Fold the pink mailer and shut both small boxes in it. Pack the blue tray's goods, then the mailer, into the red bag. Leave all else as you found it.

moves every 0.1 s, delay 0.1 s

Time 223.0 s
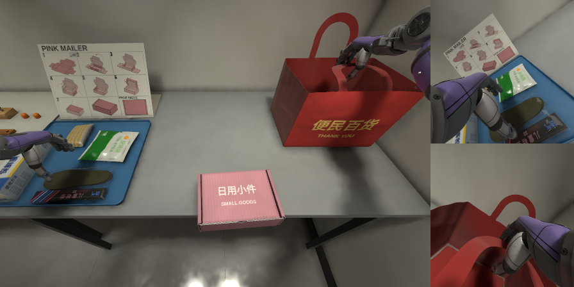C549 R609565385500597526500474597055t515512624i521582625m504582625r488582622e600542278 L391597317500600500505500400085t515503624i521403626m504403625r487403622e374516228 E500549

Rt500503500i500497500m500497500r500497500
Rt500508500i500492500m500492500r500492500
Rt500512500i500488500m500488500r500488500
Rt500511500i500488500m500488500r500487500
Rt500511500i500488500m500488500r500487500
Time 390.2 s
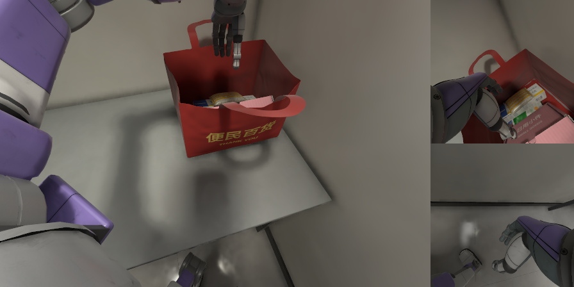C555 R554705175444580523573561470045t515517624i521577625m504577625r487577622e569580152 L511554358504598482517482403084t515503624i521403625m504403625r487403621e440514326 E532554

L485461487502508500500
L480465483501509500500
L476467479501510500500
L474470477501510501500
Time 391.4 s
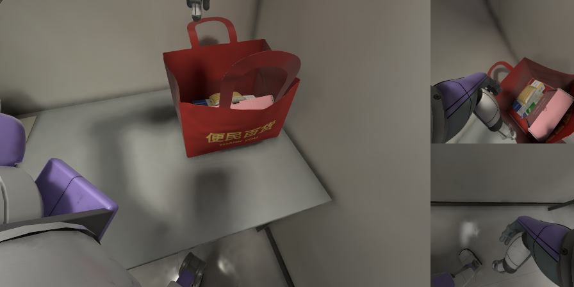C555 R554705174444580523573561470045t515517624i521577625m504577625r487577622e569580151 L494526344499599486493486401084t515503624i521403625m504403625r487403621e424506319 E532554

hold
hold
hold
hold
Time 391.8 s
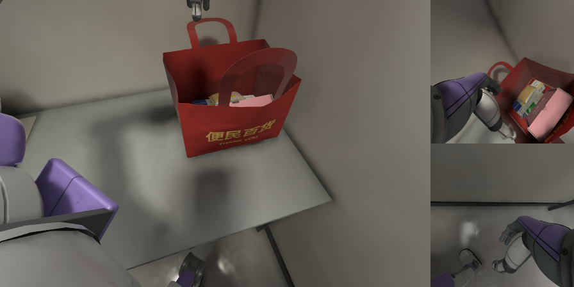C555 R554705174444580523573561470045t515517624i521577625m504577625r487577622e569580151 L494526344499599486493486401084t515503624i521403625m504403625r487403621e424506319 E532554

hold
hold
hold
hold
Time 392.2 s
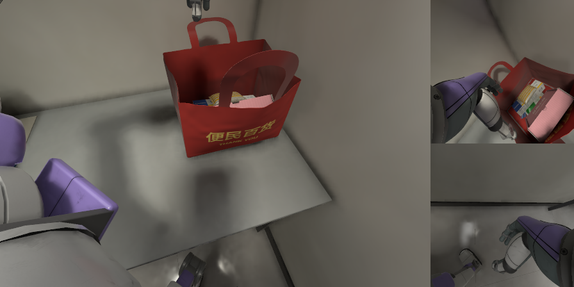C555 R554705174444580523573561470045t515517624i521577625m504577625r487577622e569580151 L494526344499599486493486401084t515503624i521403625m504403625r487403621e424506319 E532554

hold
hold
hold
hold
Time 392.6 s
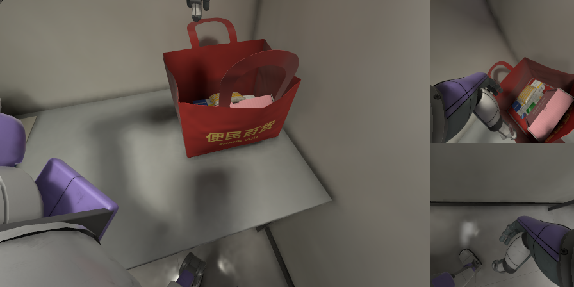C555 R554705174444580523573561470045t515517624i521577625m504577625r487577622e569580151 L494526344499599486493486401084t515503624i521403625m504403625r487403621e424506319 E532554

hold
hold
hold
hold
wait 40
done
